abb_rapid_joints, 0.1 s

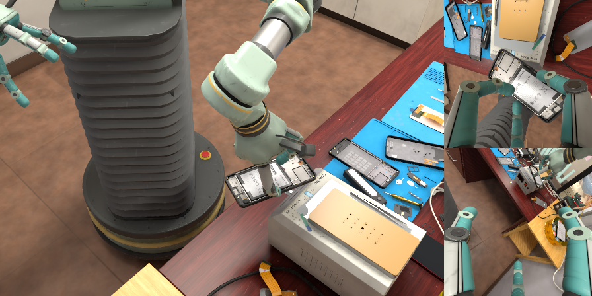R joints 62 41 -30 133 -121 100 -117, 418 -79 312, 28 73 -62, 96 -27 11, 142, tips 0 -82 147, 71 41 147, -71 41 147. L joints 103 30 -107 63 -135 129 -23, 587 340 203, -15 34 -93, 98 -8 -19, 52, tips 0 44 147, 13 -8 127, -36 -23 145. Torso joints 302. Camera 1109 226 822, -68 2 -73, 3 100 0
T_ROB_R: MoveAbsJ [61.7,41.5,-29.8,133.4,-121.0,99.5,-116.6], vmax, fine, tool0;
T_ROB_R: g_MoveTo 142.1;
T_ROB_R: Set_thumb [0.0,-81.8,146.7];
T_ROB_R: Set_index [70.7,40.7,146.7];
T_ROB_R: Set_middle [-70.7,40.7,146.7];
T_ROB_L: MoveAbsJ [102.8,30.5,-107.3,63.4,-134.7,129.4,-23.4], vmax, fine, tool0;
T_ROB_L: g_MoveTo 51.7;
T_ROB_L: Set_thumb [0.0,44.2,147.0];
T_ROB_L: Set_index [12.7,-7.7,127.5];
T_ROB_L: Set_middle [-35.7,-23.1,145.1];
Set_torso [301.8];

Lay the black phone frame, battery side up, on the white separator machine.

T_ROB_R: MoveAbsJ [61.7,41.5,-29.8,133.4,-121.0,99.5,-116.5], vmax, fine, tool0;
T_ROB_L: MoveAbsJ [103.1,32.4,-108.0,63.3,-134.6,123.4,-33.1], vmax, fine, tool0;
T_ROB_L: g_MoveTo 36.5;
T_ROB_L: Set_thumb [0.0,27.3,142.8];
T_ROB_L: Set_index [12.6,-7.6,127.5];
T_ROB_L: Set_middle [-22.3,-4.9,139.4];
